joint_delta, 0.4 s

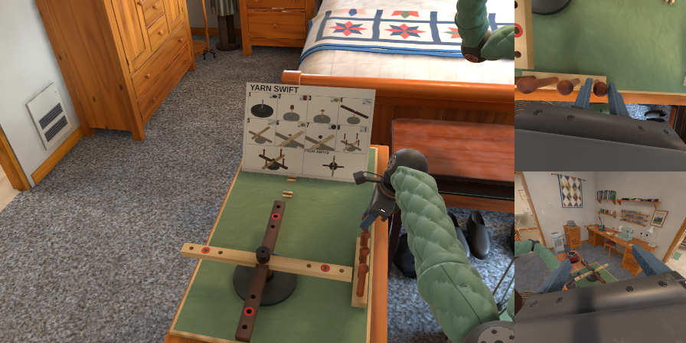R joints 55 35 -21 135 -102 58 -3, 595 -43 668, 37 93 -7, 90 -33 28, 110. L joints 47 69 -70 135 -136 79 76, 572 311 127, 36 5 -93, 14 -99 1, 29. Torso joints 814. Camera 365 1142 964, 42 -66 -62, -86 -50 -6

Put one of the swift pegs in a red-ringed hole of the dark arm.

L504502504504507505499481
